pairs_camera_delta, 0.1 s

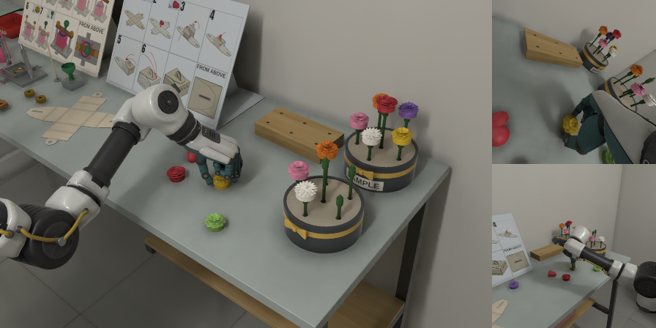R -49 29 1124, 6 79 61, 100 -8 1, 22, tips 15 20 124, 15 70 125, 6 43 70, -10 40 62, -21 40 56. Base. Camera 725, -5 -79 -61

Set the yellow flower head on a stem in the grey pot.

position x=-1 y=-16 z=-12 rotation rx=+0.1 ry=+0.0 rz=-0.1 grip=-15 thumb thumb_x=+1 thumb_y=+13 thumb_z=-2 index index_x=+2 index_y=-12 index_z=-2 middle middle_x=+0 middle_y=+0 middle_z=-3 ring ring_x=+0 ring_y=+0 ring_z=-3 little little_x=+0 little_y=+0 little_z=-2 | base forward=+0 left=+0 turn_left=+0.0
